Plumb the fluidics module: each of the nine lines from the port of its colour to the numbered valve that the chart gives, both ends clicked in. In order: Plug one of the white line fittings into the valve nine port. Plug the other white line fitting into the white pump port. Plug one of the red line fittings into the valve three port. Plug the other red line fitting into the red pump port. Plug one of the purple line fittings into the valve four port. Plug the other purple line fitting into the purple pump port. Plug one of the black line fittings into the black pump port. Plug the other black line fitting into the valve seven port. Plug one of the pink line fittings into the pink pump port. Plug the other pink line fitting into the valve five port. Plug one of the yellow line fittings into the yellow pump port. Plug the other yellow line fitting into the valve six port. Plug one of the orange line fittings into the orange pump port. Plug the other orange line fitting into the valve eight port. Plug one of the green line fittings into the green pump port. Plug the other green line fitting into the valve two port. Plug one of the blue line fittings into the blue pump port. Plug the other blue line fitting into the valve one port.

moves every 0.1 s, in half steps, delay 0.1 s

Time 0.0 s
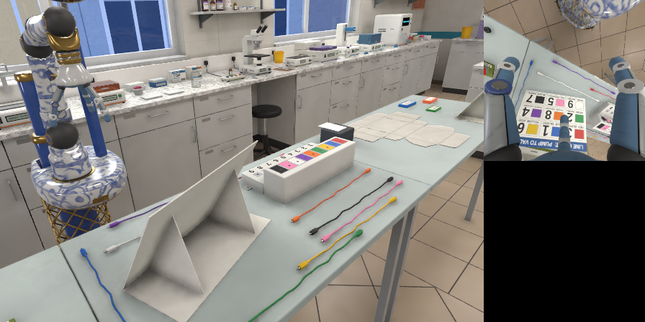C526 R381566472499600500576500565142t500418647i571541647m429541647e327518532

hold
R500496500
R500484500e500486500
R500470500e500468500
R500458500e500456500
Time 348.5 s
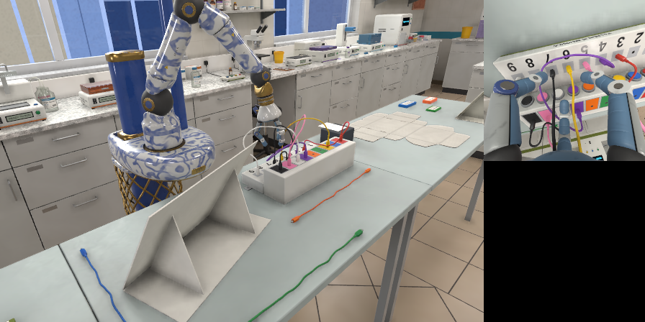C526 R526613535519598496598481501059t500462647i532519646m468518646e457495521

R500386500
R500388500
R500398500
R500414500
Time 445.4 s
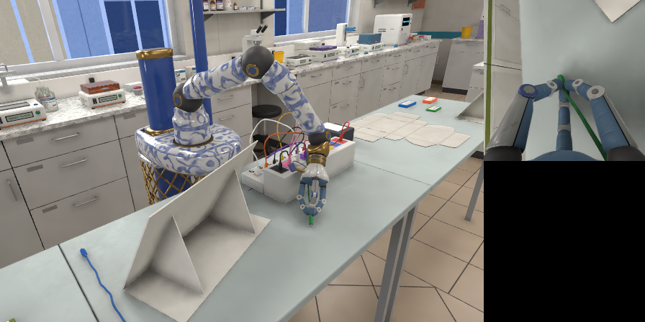C526 R546644455477569431502571570004t500488647i507505647m492504647e510536495

R500488500m502499498
R500476500501504496500m502498498
R500460500502508490500i500498499m503497498
R500438502502516480500t500502499i499497499
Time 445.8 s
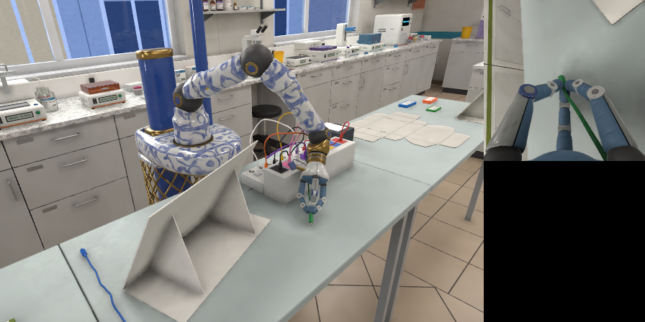C526 R546641455477569431504571570003t500489646i507505647m493505646e509534496

R501422506504526470500
R502404511506538460500
R505392515509548455500e437424508
R505384526512554451500e432426515
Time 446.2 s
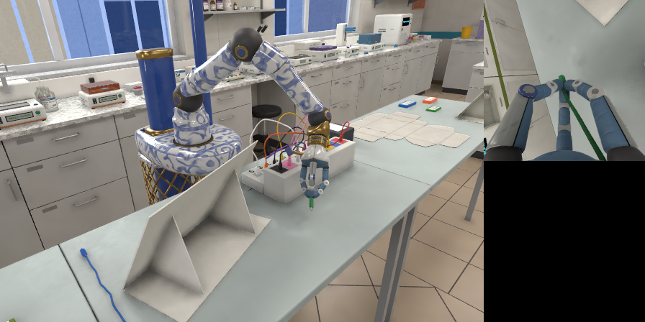C526 R546626456481575437531566569003t500489646i507504647m493504646e500522497

R507382534512558451500e434430523
R509386547514560454500
R513390558515564454500
R514398570517566457500
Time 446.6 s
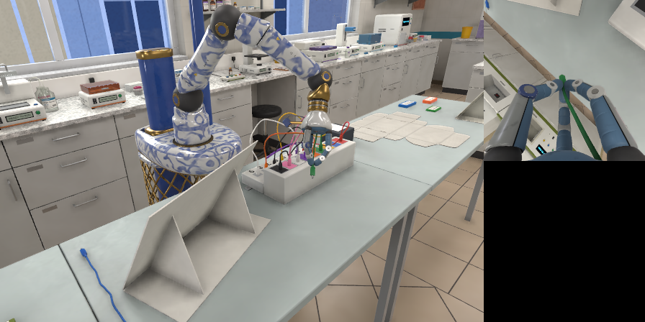C526 R548602464486586450575542551003t500489646i507504647m493504646e487507502

R517406579518568461500
R519416588520568463500
R519426596521568466500
R520436604521570469500
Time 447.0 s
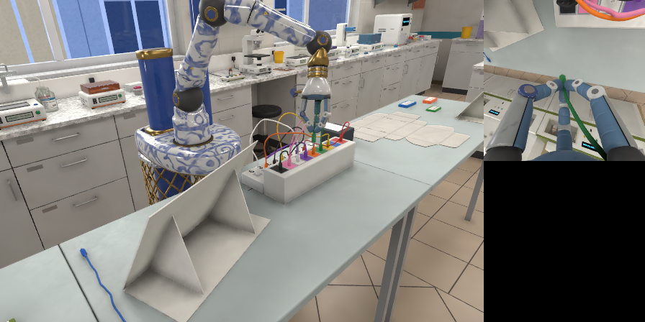C526 R551583480493594466599511511003t500489646i507504647m493504646e479498511

R523444609519572475500
R524454613517572479500
R525462619512574480500
R524468623508574483500
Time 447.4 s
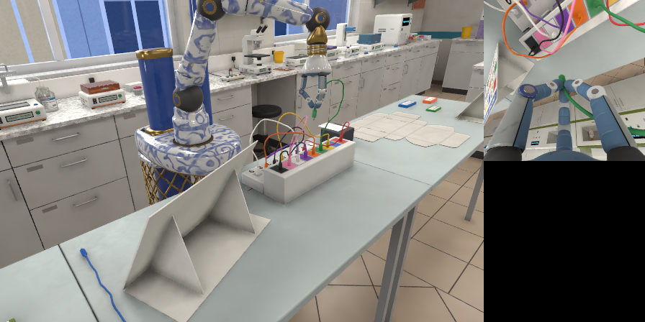C526 R556571503498598480592493461003t500489646i507504647m493504646e477494520

R524474623505574487500
R524482621505574487500
R524490621503572486500
R524502621502570488500
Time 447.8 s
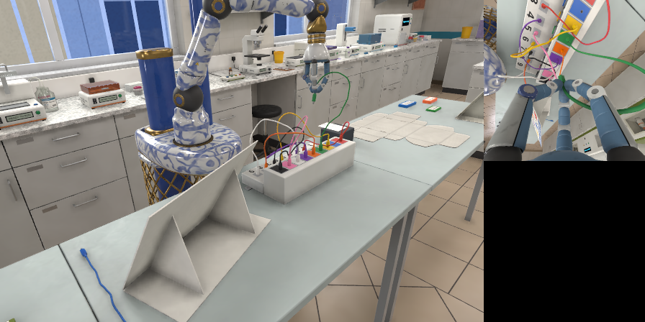C526 R562565529500599483557486419003t500489646i507504647m493504646e482494528

R525516619502564490500e546522534
R522540611502550492500e549526532
R519562598501536494500e547528532
R513576574501520496500e540526526
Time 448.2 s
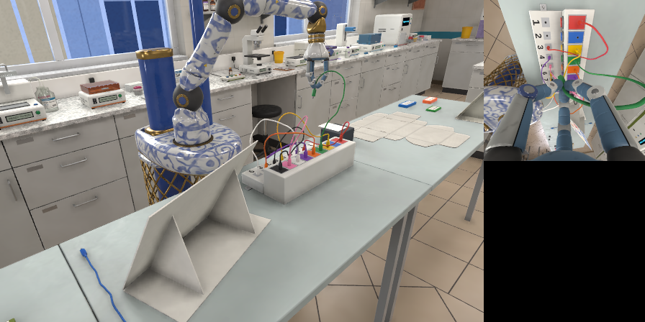C526 R567569554499599483515484402003t500489646i507504647m493504646e491499535

R510578553501510496500e533524519
R504564529
R502544513
R501522504
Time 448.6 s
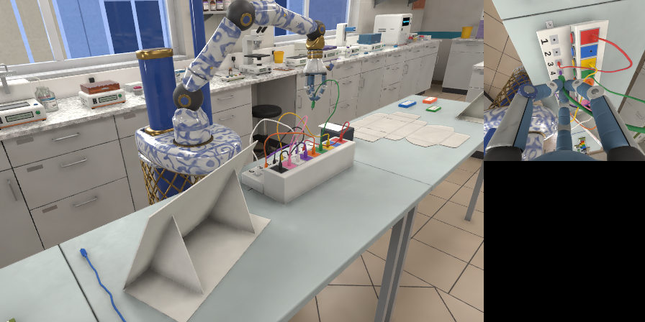C526 R569584566500599483505483402003t500489646i507504647m493504646e499504540

hold
hold
hold
hold
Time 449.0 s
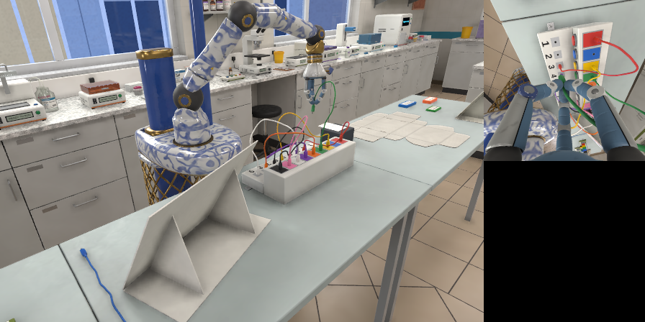C526 R570587566500599483505483402003t500489646i507504647m493504646e500505540

R498516498
R498538498503500496500
R501566496503498495500
R501586496506498493500
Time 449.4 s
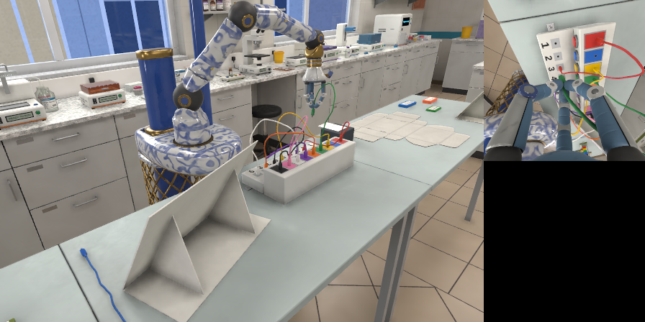C526 R570593566502599484505484401003t500489646i507504647m493504646e500505540

R499598496506500493500
R497600493506500493500
R497592493e526522493
R495578493503500496500e524522493
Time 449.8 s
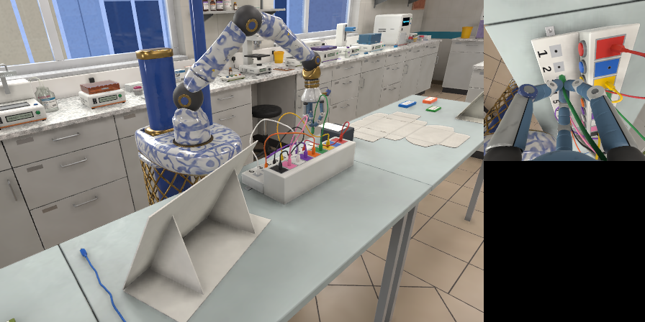C526 R569613565506599488505487401003t500489646i507504647m493504646e504508539

R497554495503500496500
R496534497
R498516500
hold
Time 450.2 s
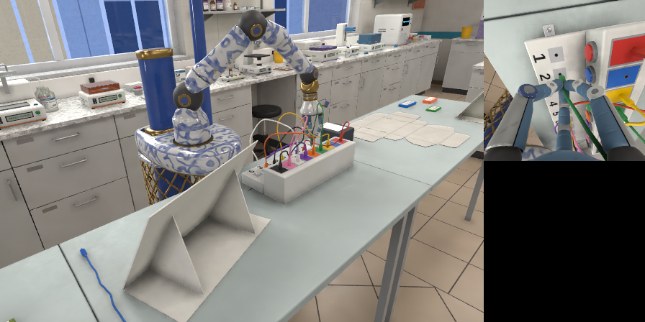C526 R569624564507599489505489401003t500489646i507504647m493504646e508512538

R500498500
hold
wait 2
R500504500
R498510502
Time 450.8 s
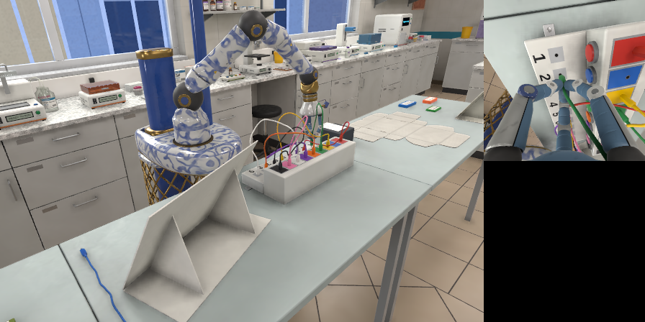C526 R569624564508599489505489401003t500489646i507504647m493504646e508512538

R496514499
R495512497
R495510495
R496510497
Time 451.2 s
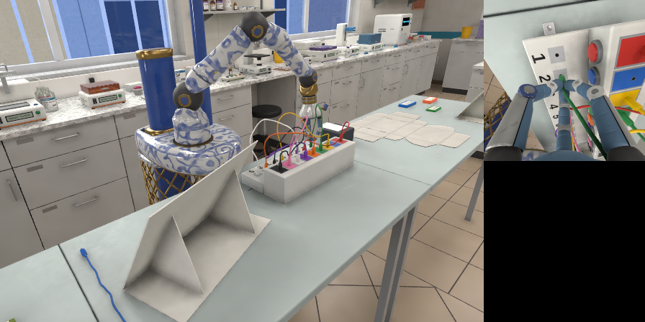C526 R568627564508599489505489401003t500489646i507504647m493504646e509513539

R499516496505500505500
R501522494512500511500
R501518494510500510500
Rt500499501i499500500m500500501
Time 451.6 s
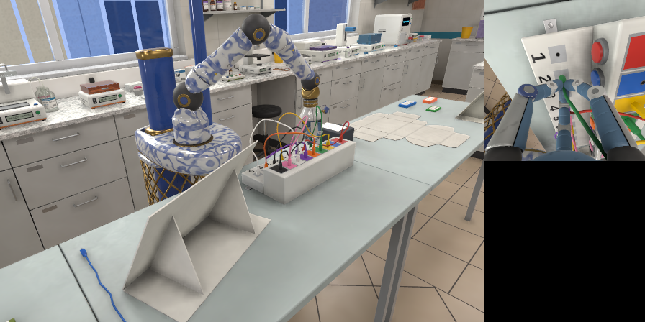C526 R568630563503600494505494400003t500489646i508504647m493504646e511515536

Ri498499499
Rt500498501i496499498m500500501
Rt500502499i496498498m503499499
R498502500t500510495i487492492m513493492
R496502501t500518490i478487484m521488484
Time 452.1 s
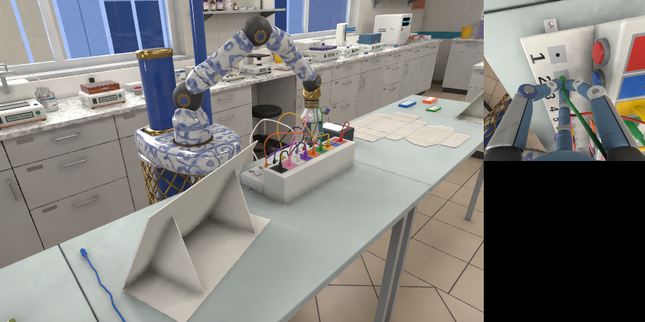C526 R568630563502600495505495400004t500488647i508505647m493504647e511516535

Rt500521488i474485480m525486480
hold
hold
R500502502
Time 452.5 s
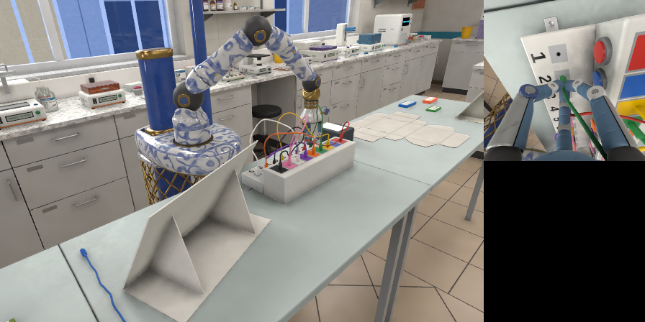C526 R567631563502600495505494400000t500490646i507504646m494504646e511516535

R500506502
R500512502
R500520502
R500524502
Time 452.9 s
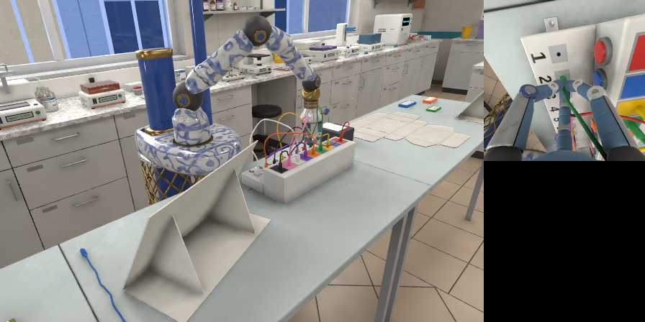C526 R567631563502600494505494400000t500491646i507505646m494504646e512516535

R500524502
R500524500
hold
hold
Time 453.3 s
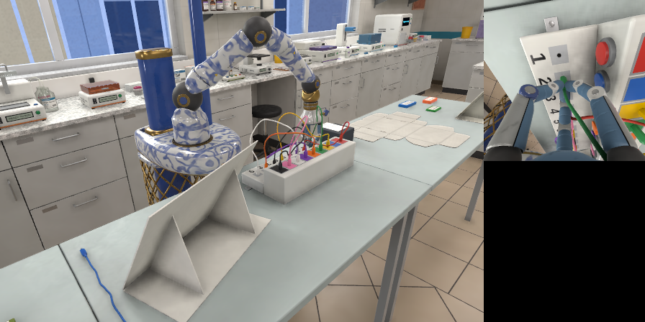C526 R567632564503600494505494400000t500491645i506506646m494504646e512517536

R500508500t500517489i476484481m523486481
R500496500t500517490i477485482m522486482
R500494500t500516491m522486483
Ri478485483m521487483
Ri478486483
